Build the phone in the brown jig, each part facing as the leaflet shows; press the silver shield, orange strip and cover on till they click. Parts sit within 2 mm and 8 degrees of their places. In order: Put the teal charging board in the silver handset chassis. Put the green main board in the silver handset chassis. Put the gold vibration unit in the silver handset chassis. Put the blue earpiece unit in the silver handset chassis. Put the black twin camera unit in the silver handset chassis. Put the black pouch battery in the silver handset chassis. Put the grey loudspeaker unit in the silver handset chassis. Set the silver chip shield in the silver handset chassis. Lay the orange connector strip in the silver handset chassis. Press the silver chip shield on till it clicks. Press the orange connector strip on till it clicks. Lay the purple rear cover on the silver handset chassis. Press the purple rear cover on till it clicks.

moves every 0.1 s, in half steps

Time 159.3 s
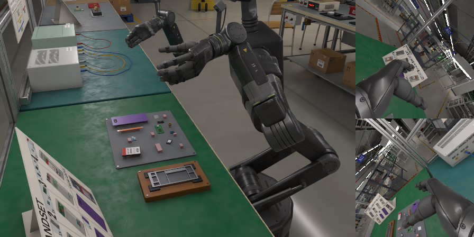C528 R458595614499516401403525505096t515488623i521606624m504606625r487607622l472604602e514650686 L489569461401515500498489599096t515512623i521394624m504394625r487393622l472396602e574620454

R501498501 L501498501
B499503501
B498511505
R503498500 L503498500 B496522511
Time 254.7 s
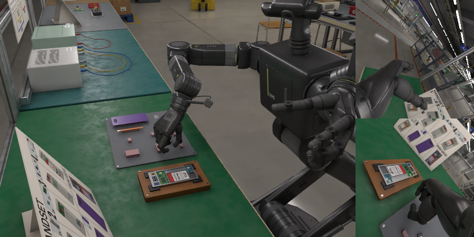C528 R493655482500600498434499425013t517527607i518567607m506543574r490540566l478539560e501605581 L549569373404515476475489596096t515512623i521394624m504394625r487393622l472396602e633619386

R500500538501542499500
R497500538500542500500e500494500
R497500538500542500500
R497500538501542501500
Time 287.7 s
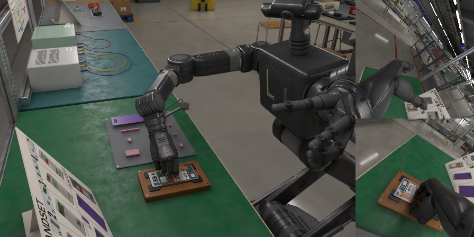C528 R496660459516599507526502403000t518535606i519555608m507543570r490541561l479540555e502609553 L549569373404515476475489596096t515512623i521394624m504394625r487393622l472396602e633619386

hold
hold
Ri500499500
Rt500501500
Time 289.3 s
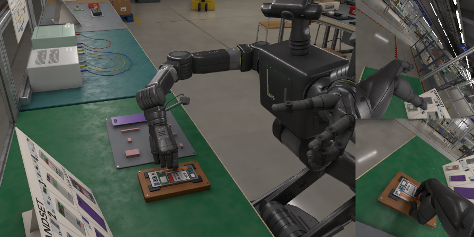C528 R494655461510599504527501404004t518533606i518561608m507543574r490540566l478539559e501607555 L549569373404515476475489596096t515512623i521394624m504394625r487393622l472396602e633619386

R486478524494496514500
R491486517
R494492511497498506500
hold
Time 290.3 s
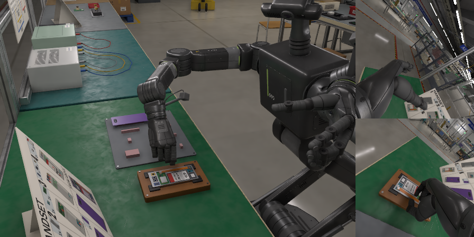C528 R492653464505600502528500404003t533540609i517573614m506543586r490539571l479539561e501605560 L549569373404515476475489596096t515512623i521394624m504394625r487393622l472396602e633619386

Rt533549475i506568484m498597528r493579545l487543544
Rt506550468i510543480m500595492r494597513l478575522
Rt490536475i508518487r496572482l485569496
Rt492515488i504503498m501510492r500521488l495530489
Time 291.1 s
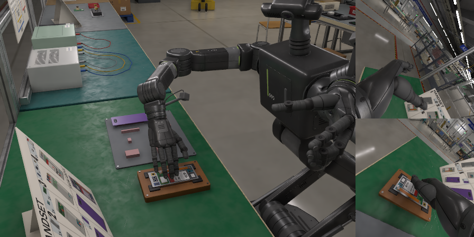C528 R492653464505600502529500404000t554588585i517602625m503597625r484606619l462602600e501605560 L549569373404515476475489596096t515512623i521394624m504394625r487393622l472396602e633619386

Rt468457498i500448500m503446450r506434450l515436465
Rt476470495i501474496r503477456l518472459
Rt488486496i500492498m501499490l505496476
Rt496496496i500497499m500500497r500500494l501499493
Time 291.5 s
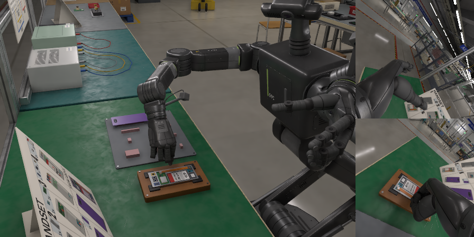C528 R492653464505600502528500404000t524545584i517550625m506544576r490540568l477539562e501605560 L549569373404515476475489596096t515512623i521394624m504394625r487393622l472396602e633619386

R500498500t497499497i500498499r500500498l500500497
R496496490494500500500t497499498
R490496477489500500500t498499498l500500499
R479496460480498499500i500498500e505518473
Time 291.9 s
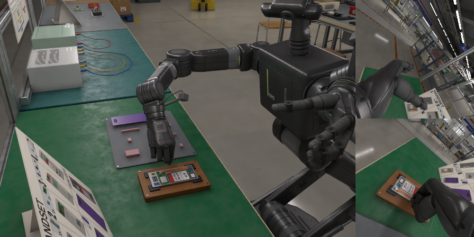C528 R491652461505600498528497404000t521544581i517548624m506544575r490540566l477539559e501606559 L549569373404515476475489596096t515512623i521394624m504394625r487393622l472396602e633619386

R474498448475498499500e508524465
R475498450475498499500i500499500
R482498460480500499500i500501500
R488498476486500499500
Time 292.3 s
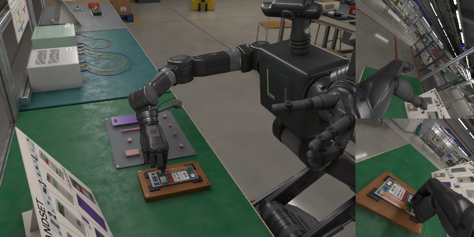C528 R487652452506599484530483406000t521544580i517547624m506544575r490540566l478539560e502611553 L549569373404515476475489596096t515512623i521394624m504394625r487393622l472396602e633619386

R491496487
R496498496496500501500
R500496500i500502501
hold
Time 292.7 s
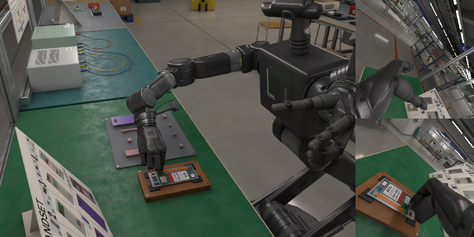C528 R485652449506598481530480407000t521544580i518545624m506544575r490540566l478539560e503612552 L549569373404515476475489596096t515512623i521394624m504394625r487393622l472396602e633619386

hold
hold
R508502500
R516508499
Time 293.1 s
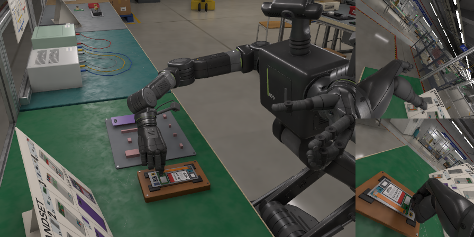C528 R486653449506598480530480407000t521544580i518547624m506544575r490540566l478539560e503612552 L549569373404515476475489596096t515512623i521394624m504394625r487393622l472396602e633619386

R516514499
R507514502499500499500
R503510500
R501504501
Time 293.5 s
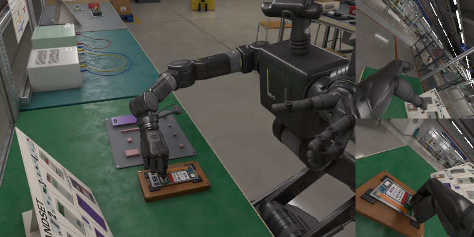C528 R487655449506598480530479407000t521544580i518547624m506544575r490540566l478539560e503614552 L549569373404515476475489596096t515512623i521394624m504394625r487393622l472396602e633619386

R501504501
R501508501i499501500
R501512501
R501516501
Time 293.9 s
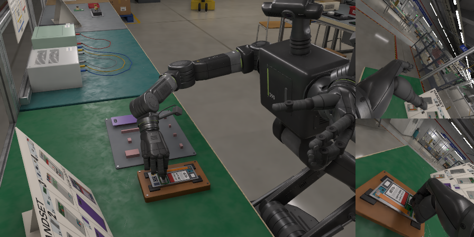C528 R488656449506598479530478407000t521544580i518546624m506544575r490540566l478539560e503615552 L549569373404515476475489596096t515512623i521394624m504394625r487393622l472396602e633619386

R501520501
R501524501
R500526503
R500528503i499503501
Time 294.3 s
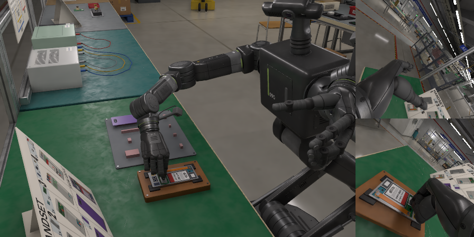C528 R488656448506597478529478407000t521543580i518544623m506544575r490540566l478539560e503616552 L549569373404515476475489596096t515512623i521394624m504394625r487393622l472396602e633619386

Rt500501500i499504501
hold
Ri499505502
Ri499506502
hold
Ri499507502
R501528504
Ri498510503
Ri498511503
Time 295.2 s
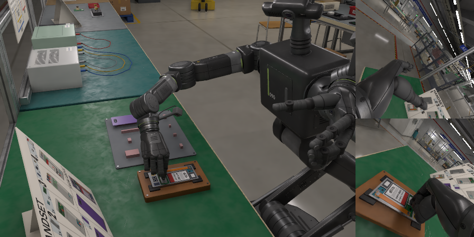C528 R488656448506597478529478407000t521544580i518545623m506544575r490540566l478539560e503616552 L549569373404515476475489596096t515512623i521394624m504394625r487393622l472396602e633619386

R501522504i498508503
R501514504i498509502
R501506504i498510503
R500496506i498507502
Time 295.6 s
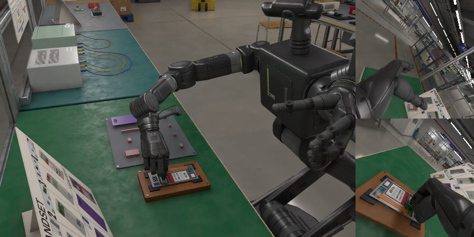C528 R488656449506598479529478407000t521544580i517547624m506544575r490540566l478539560e503615552 L549569373404515476475489596096t515512623i521394624m504394625r487393622l472396602e633619386

R498488510i498508502
R497482517i499504501
R493482537i500499500e490486531
R488490558i501494499e490490551
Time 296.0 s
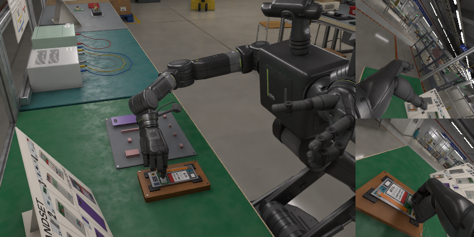C528 R487654451506598480530479407000t521544580i516554626m506544575r490540566l478539560e502614555 L549569373404515476474489596096t515512623i521394624m504394625r487393622l472396602e633619386

R486500562i501496499
R490510545i501496499
R496514523
R500510508
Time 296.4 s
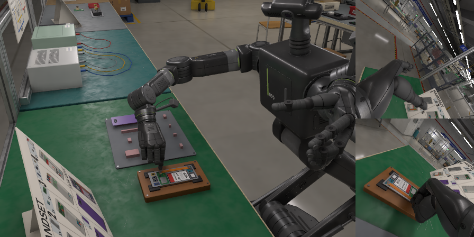C528 R485655460506598480529479407000t521544580i517549625m506544575r490540566l478539560e501615563 L549569373404515476475489596096t515512623i521394624m504394625r487393622l472396602e633619386

R501504501
hold
R501500499
R501498499
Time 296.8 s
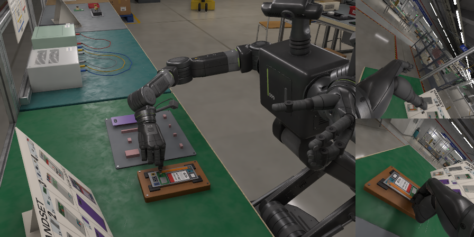C528 R485656460506598480530479407000t521544580i518548625m506544575r490540566l478539560e501615563 L549569373404515476475489596096t515512623i521394624m504394625r487393622l472396602e633619386

R503498497
R503498497i499500500
hold
hold
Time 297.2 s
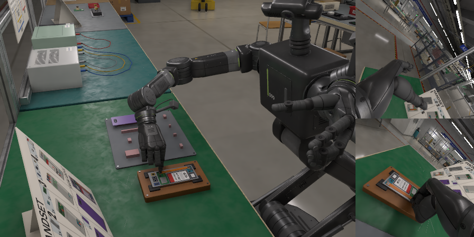C528 R485656459506598480530479407000t521544580i517547624m506544575r490540566l478539560e501615562 L549569373404515476475489596096t515512623i521394624m504394625r487393622l472396602e633619386

R500496503
R500492503
R505486506
R512482508
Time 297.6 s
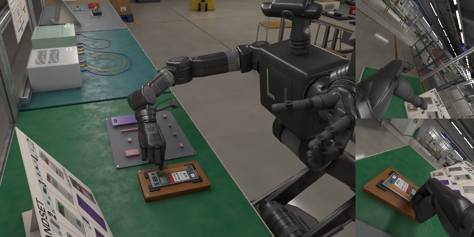C528 R485654459506598480530479407000t521544580i517548624m506544575r490540566l478539560e501615562 L549569373404515476475489596096t515512623i521394624m504394625r487393622l472396602e633619386

R525482509
R537486507
R537490507
R527494505
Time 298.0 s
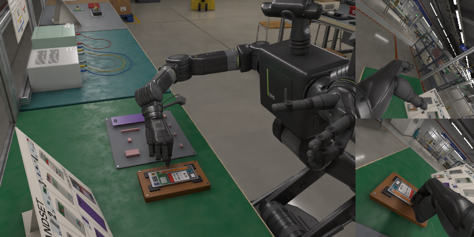C528 R491652460506598480530479407000t521544580i517548624m506544575r490540566l478539560e501613565 L549569373404515476475489596096t515512623i521394624m504394625r487393622l472396602e633619386

R514496503
R507498502
hold
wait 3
R513502505
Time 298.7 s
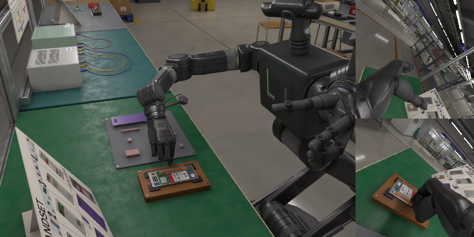C528 R492652460506598480530479407000t521544580i517548624m506544575r490540566l478539560e501613566 L549569373404515476475489596096t515512623i521394624m504394625r487393622l472396602e633619386

R521506505
R523512504e498498504
R514514503501500501500
R507512502
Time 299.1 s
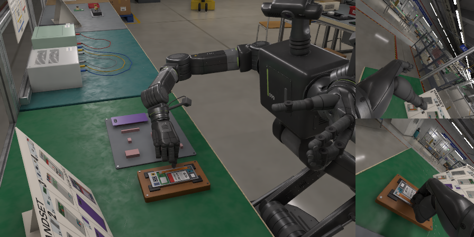C528 R495654461506598480530479407000t521544580i517548624m506544575r490540566l478539560e501613567 L549569373404515476475489596096t515512623i521394624m504394625r487393622l472396602e633619386

R503508503
R501508501
R501508501
R501514501
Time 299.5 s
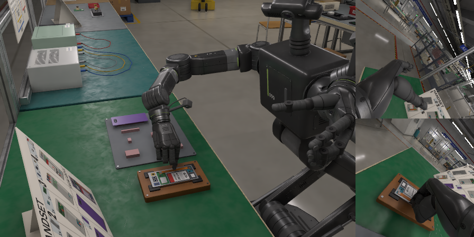C528 R496656461506598480530479407000t521544580i517547624m506544575r490540566l478539560e501614567 L549569373404515476475489596096t515512623i521394624m504394625r487393622l472396602e633619386

R501518501i500501500
R501522501
R501526501
R501528501i500501501
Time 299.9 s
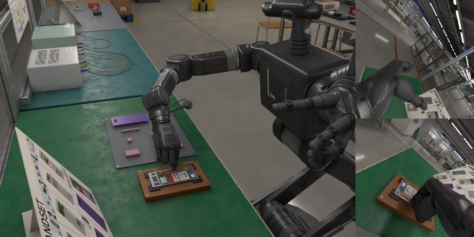C528 R496656460506598479529479407000t521544580i518545623m506544575r490540566l478539560e501614567 L549569373404515476475489596096t515512623i521394624m504394625r487393622l472396602e633619386

R501528501
Ri499503501
Ri499505502
Ri499505502
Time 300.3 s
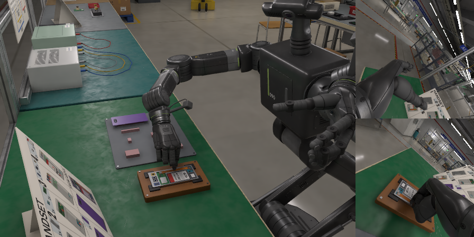C528 R496656460506598479529478407000t521544580i518544623m506544575r490540566l478539560e501615567 L550569373404515476475489596096t515512623i521394624m504394625r487393622l472396602e633619386

Ri499507502
Ri499508502
Ri499507502
R501528504
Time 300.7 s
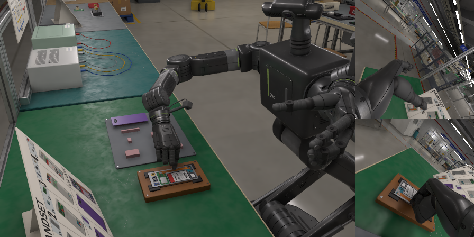C528 R496656460506598479529478407000t521544580i518544623m506544575r490540566l478539560e501615567 L549569373404515476475489596096t515512623i521394624m504394625r487393622l472396602e633619386

R501524504i499508502
R501514504i498508503
R500506506i498509503
R500496506i498509503
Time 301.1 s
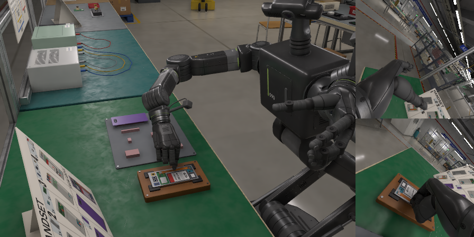C528 R496656460506598480529479407000t521544580i517546624m506544575r490540566l478539560e501614567 L549569373404515476475489596096t515512623i521394624m504394625r487393622l472396602e633620386

R500486506503500500500i498509502
R500474503504500502500
R487464507507500502500i500499500
R465466516511500503500i500497499
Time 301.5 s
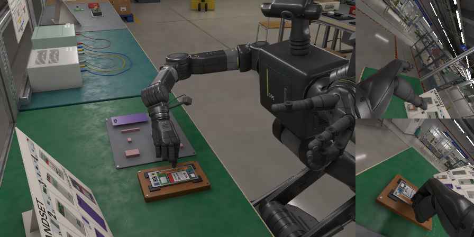C528 R495652461505598483530482406000t521544580i517551625m506544575r490540566l478539560e500612567 L549569373404515476474489596096t515512623i521394624m504394625r487393622l472396602e633619386

R452474522511500503500e499470487
R454484521510500505500i500498499
R467490517506500503500i500499500
R480494511504500502500i500499500
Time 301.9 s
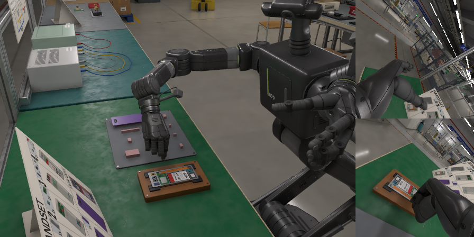C528 R486649465503599489530489405000t521544580i517548625m506544575r490540566l478539560e500607565 L549569373404515476475489596096t515512623i521394624m504394625r487393622l472396602e633619386

R490496507503500500500
hold
R500498503
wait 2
Rt500500502i500503501
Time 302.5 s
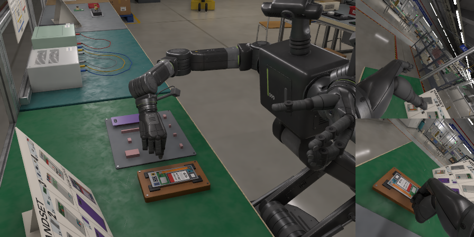C528 R485649465503599491530490405000t521544580i517548624m506544575r490540566l478539560e500607564 L549569373404515476475489596096t515512623i521394624m504394625r487393622l472396602e633619386

Rt499498518i499518504m500501511
Rt497481538i501537504m499512532
Rt495458539i502543501m499541546l501500500
Rt496449522i505535497m501554536
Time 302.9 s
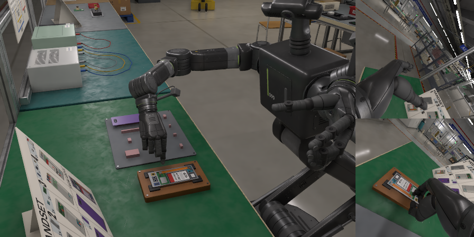C528 R485649465503599491530490405028t518526618i518581629m505558610r490540566l478539560e500607564 L549569373404515476475489596096t515512623i521394624m504394625r487393622l472396602e633619386

Ri504523496m501547515
Ri504514496m501525501
Rt499493498m500510499
hold
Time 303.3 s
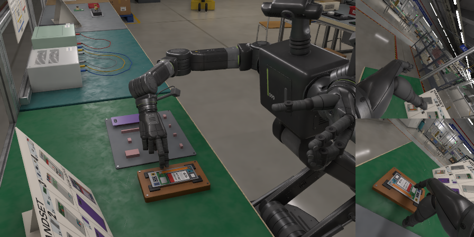C528 R485649465503599491530490405096t515490623i523602626m506605625r490540566l478539560e500607564 L549569373404515476475489596096t515512623i521394624m504394625r487393622l472396602e633619386

Rt500504501i501501500m500497500
R494498517t500511502i501495500m500491500
R486500538501500501500t500509502i501497500m500499500
R474502566t500519502i500495501m500494501r500500498l500501499
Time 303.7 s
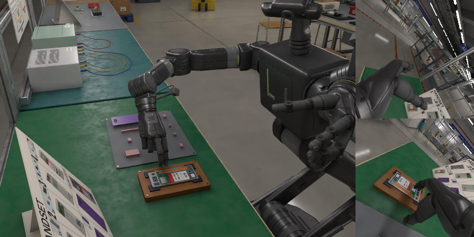C528 R484649468503600491530490405087t515497625i524598626m506600625r490540566l478539560e500607567 L549569373404515476475489596096t515512623i521394624m504394625r487393622l472396602e633619386

R464504588503500500500t500502500i500500499m500496500r499500500l501500500e499500564
R458504605503500500500i500498499r500500501
R455504607504500502500i500499499m500497500l500500501
R456502606504500502500t500509500i500497501m500495500r500500499l500500499
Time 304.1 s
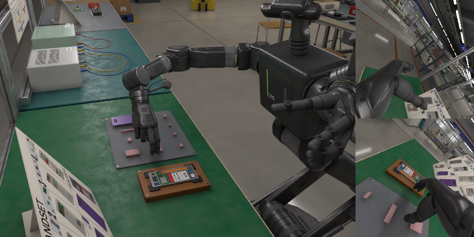C528 R476650486502600492530492405081t515500625i524595625m506596625r490540566l479539560e500608580 L549569373404515476475489596096t515512623i521394624m504394625r487393622l472396602e633619386

R458504605504500502500t500499500i500499500m500499500r499500500l500501500e509500560
R456506606504500502500r500499500e511498556
R455504604504500502500r500500501e512498551
R456504606e512502549
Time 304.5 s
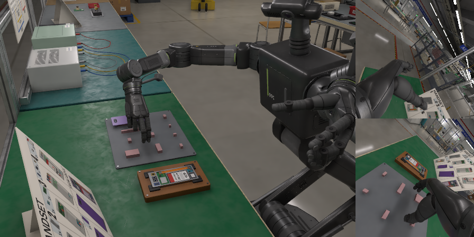C528 R467651505501600495530495405079t515500625i524594625m506594625r490540566l479540560e503608591 L549569373404515476475489596096t515512623i521394624m504394625r487393622l472396602e633619386

R456504606504500502500l500499500e511500544
R455504607504500502500e511500539
R455504604504500502500e512498533
R455504604504500502500e510500526
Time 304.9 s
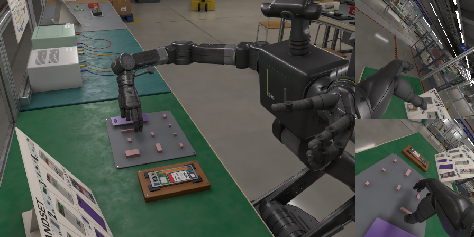C528 R459652525500600497530497405080t515499625i524594625m506594625r490540566l478539560e505608599 L549569373404515476475489596096t515512623i521394624m504394625r487393622l472396602e633620386

R458504605e509498524
R463502592504500502500
R470502574
R480500546
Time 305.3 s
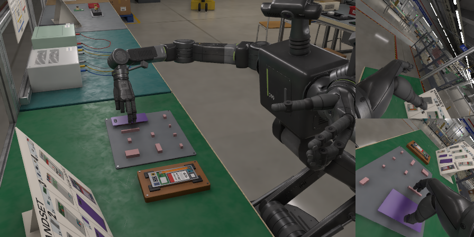C528 R451653542500600499530499405080t515499625i524594625m506594625r490540566l478539560e507608603 L549569373404515476475489596096t515512623i521394624m504394625r487393622l472396602e633620386

R489500529
hold
hold
hold
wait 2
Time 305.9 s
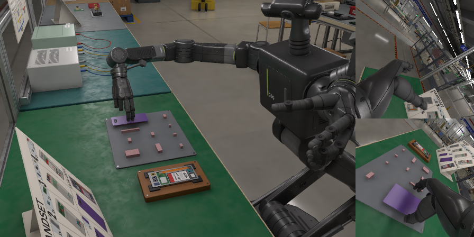C528 R450653546500600500530500405080t515499625i524594625m506594625r490540566l478539560e507608604 L549569373404515476475489596096t515512623i521394624m504394625r487393622l472396602e633620386

hold
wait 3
R501510501501500499500
R501522501
R503532503
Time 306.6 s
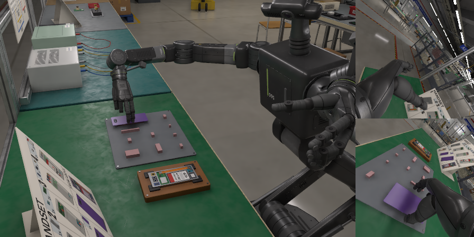C528 R450656546500600500530500405080t515499625i524594625m506594625r490540566l478539560e507609603 L549569373404515476475489596096t515512623i521394624m504394625r487393622l472396602e633620386

R503528503
R504518502
R504510502
hold
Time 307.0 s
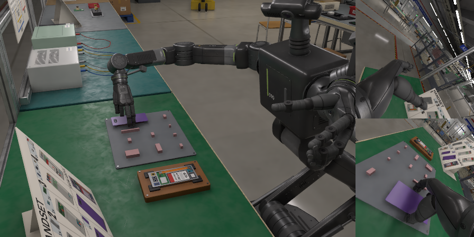C528 R450660546500600500530500405080t515499625i524594625m506594625r490540566l478539560e507611603 L549569373404515476475489596096t515512623i521394624m504394625r487393622l472396602e633620386

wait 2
Rt500501500i500497500m500497500
Rt500503500i500495500m500495500
Ri500495500
Rt500503500i500495500m500495500
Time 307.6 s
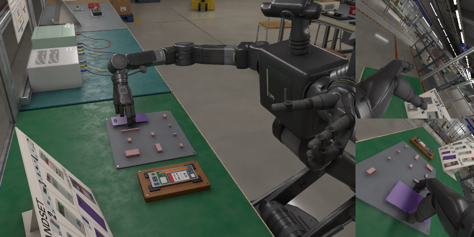C528 R450660546500600500530500405073t515502625i524590625m506590625r490540566l478539560e507611603 L549569373404515476475489596096t515512623i521394624m504394625r487393622l472396602e633620386

Rt500503500i500495500m501495500
Ri500495500m501495500
Rt500498500i500495500m500495500
Rt500500499i500499500m500499500
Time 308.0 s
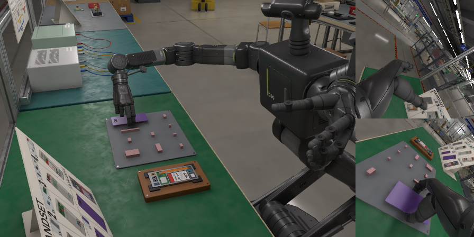C528 R450660546500600500530500405068t515502625i524585625m507585625r490540566l478539560e507611603 L549569373404515476475489596096t515512623i521394624m504394625r487393622l472396602e633620386

Rt500507500i500499500m500499499r500500498l501501498
Rr500500497
Rt500508501i500497500m500497500r500500497l501500497
Rt500506500i500496500m500496500r500500497l500500498
